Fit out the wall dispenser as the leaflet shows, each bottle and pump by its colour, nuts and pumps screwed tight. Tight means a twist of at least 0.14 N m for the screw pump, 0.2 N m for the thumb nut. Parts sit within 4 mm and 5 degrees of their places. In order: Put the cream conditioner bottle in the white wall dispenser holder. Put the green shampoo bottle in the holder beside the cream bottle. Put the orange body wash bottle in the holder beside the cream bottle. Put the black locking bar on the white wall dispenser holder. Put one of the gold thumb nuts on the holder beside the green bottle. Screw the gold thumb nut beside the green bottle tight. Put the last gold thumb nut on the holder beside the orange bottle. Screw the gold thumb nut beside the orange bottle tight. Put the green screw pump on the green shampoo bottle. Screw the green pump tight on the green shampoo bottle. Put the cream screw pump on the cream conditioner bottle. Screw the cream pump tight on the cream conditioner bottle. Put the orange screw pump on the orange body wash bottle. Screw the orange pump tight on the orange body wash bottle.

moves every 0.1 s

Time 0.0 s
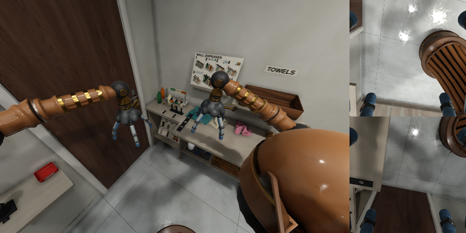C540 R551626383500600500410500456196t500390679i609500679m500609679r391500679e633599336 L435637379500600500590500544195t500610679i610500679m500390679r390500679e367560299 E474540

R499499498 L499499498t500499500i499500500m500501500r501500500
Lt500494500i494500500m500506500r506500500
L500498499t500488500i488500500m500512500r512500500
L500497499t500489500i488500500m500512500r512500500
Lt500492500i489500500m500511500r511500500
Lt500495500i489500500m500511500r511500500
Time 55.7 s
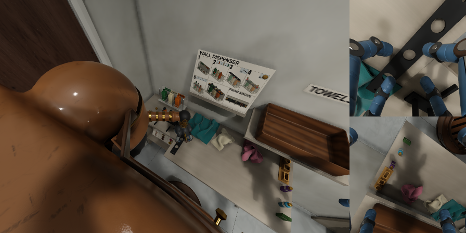C554 R659622233500600500430500571196t500390679i609500679m500609679r391500679e641595141 L515723365501600501443501418073t500546678i546500679m500454679r454500679e411640353 E545553

L499504500501481499500
L499504499500481499500
L499504499500481500500
L499504499500482500500
L499504499500482500500e502504496
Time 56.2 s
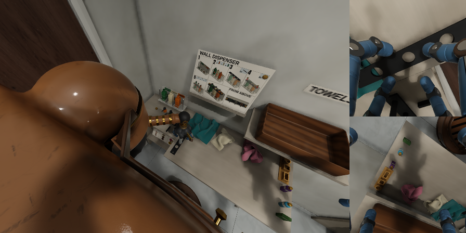C554 R659622233500600500430500571196t500390679i609500679m500609679r391500679e641595141 L515726365501600501476502403073t500546678i546500679m500454679r454500679e412648343 E545553

L500503499500481499500e501497504
L500503499500481499500
L499504499500482500500e502504497
L499505499500484500500e502499503
L499506500500486500500e501501500
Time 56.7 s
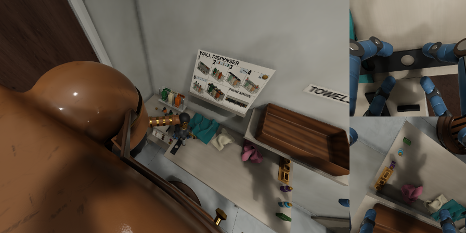C554 R659622233500600500430500571196t500390679i609500679m500609679r391500679e641595141 L515729364501600502510502401073t500546678i546500679m500454679r454500679e412648343 E545553

L499507500500489499500e502505494
L499508500500493499500e502503497
L499509499500496500500e502498504
L499509499500498500500e502495508
L499508500e501494509
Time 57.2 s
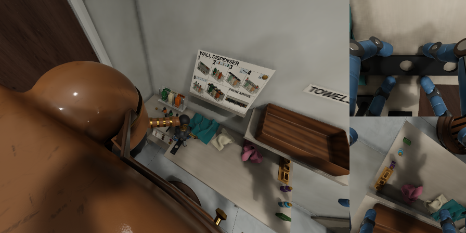C554 R659623234500600500430500571196t500390679i609500679m500609679r391500679e641596141 L515733364501600502521502402072t500546678i546500679m500454679r454500678e413649343 E545553

L499506500e501497506
L499506500
L500506500500500499500
hold
hold
Lt500500501
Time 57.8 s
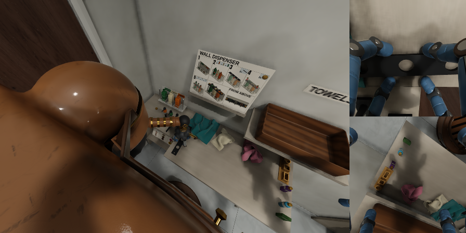C554 R659622234500600500430500571196t500390679i609500679m500609679r391500679e641595141 L515735364501600502521502402073t500546678i546500679m500453679r453500679e413648345 E545553

hold
L499499500500499499500
L500498501500496500500
L500498501500496500500
hold
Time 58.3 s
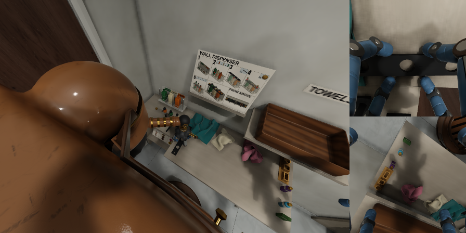C554 R659622233500600500430500571196t500390679i609500679m500609679r391500679e641595141 L516734365501600502524501403073t500546679i546500679m500453679r454500679e413648344 E545553

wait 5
L499500500
hold
hold
Lt500496499i497500500m500504500r503500500
Lt500490499i492500500m500509500r509500500
Lt500488500i489500500m500512500r512500500
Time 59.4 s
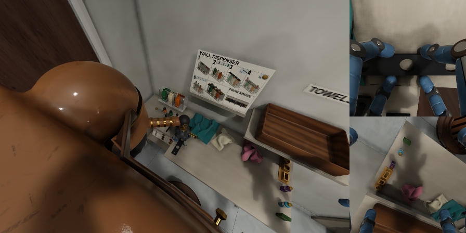C554 R659622233500600500430500571196t500390679i609500679m500609679r391500679e641595141 L515735365501600502525501403063t500540679i542500679m500458679r458500679e413648344 E545553

Lt500499499i498500499m500502499r502500499
Lt500498498i497500498m500505497r504501497
Li498499498m501506497r505501497
Lt500494499i495499499m501507498r507501499
Lt500495499r505501499
L499500500i494499499m501506499r506500499
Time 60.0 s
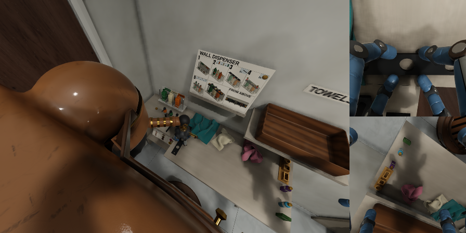C554 R659622234500600500430500571196t500390679i609500679m500609679r391500679e641595141 L515734365501600502525501403056t500538678i539501678m499462678r461500678e413648344 E545553

L499500500t500496499i493499498m501507498r507500498
L499498500t500496498r507501497
L499495500m501507497
L499490501500501500500
L498482503500503500500
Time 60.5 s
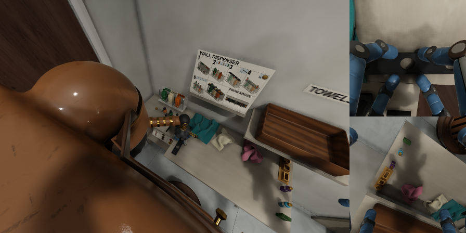C554 R659622233500600500430500571196t500390679i609500679m500609679r391500679e641595141 L515732365501600502524501403053t500537677i537502678m498464677r464498677e413648344 E545553

L498476506500505500500
L497469510500508500500
L496463514500511500500
L495458519500513500500e496474525
L494456522500515500500e496469528
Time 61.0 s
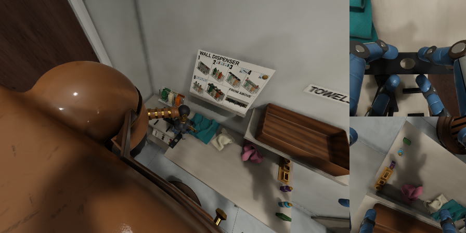C554 R659622233500600500430500571196t500390679i609500679m500609679r391500679e641595141 L514714372501600502507502400053t500537677i537502678m498464677r464498677e410638353 E545553

L495455523500517500500
L494455524500518500500
L494456525501518500500
L493459528501518501500
L491464531500518501500e497464521
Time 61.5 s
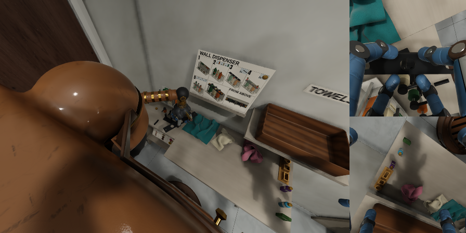C554 R659622233500600500430500571196t500390679i609500679m500609679r391500679e641595140 L511690386501600503473503404053t500537677i537502678m498464677r464498677e407620366 E545553

L490469535500518500500e496465517
L488475539500518500500e496470513
L486480542500517500500e497474511
L485486545501517500500e499476510
L485490547501518500500
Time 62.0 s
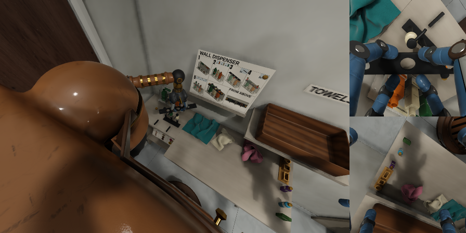C554 R659622233500600500430500571196t500390679i609500679m500609679r391500679e641595140 L505677408502600502442503419053t500537677i537502678m498464677r464498677e405603373 E545553

L485493548501518500500
L486496548501518500500
L486499548502518500500e508486510
L486503548502517500500e511488511
L486506547502517501500e515494511
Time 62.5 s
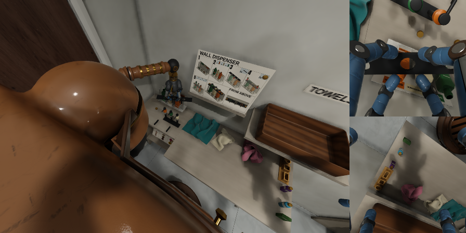C554 R659622233500600500430500571196t500390679i609500679m500609679r391500679e641595140 L497676435502600502417503444053t500537677i537502678m498464677r464498677e408595378 E545553

L487508546502518501500e517496511
L487509544502517500500e518497511
L487510540502515500500e518499510
L489510533502513501500e518501509
L492508526502511501500e517502508
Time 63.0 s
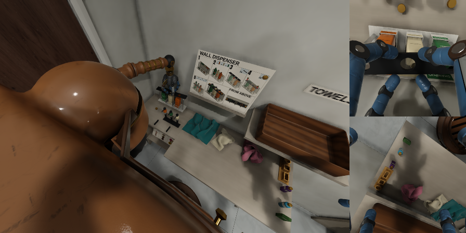C554 R659622233500600500430500571196t500390679i609500679m500609679r391500679e641596140 L491682458502600502404503471053t500537677i537502678m498464677r464498677e417594383 E545553

L494505517502507500500e511502505
L496503509502504500500e508501504
L498501503
L499499500
hold
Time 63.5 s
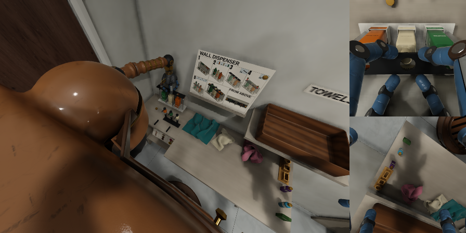C554 R659622233500600500430500571196t500390679i609500679m500609679r391500679e641596140 L489684464502600503402503479053t500537677i537502678m498464677r464498677e420595384 E545553

hold
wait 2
L500498498
hold
hold
L500499498
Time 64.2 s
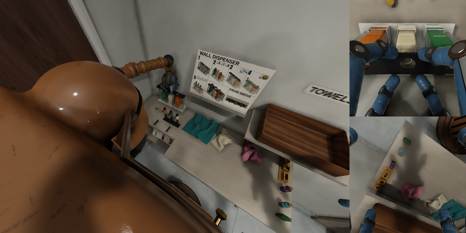C554 R659622233500600500430500571196t500390679i609500679m500609679r391500679e641596140 L489684464502600504402503479053t500537677i537502678m498464677r464498677e419595384 E545553

L501501498500501500500
L501504497
L501505497
L501504497
L500503498
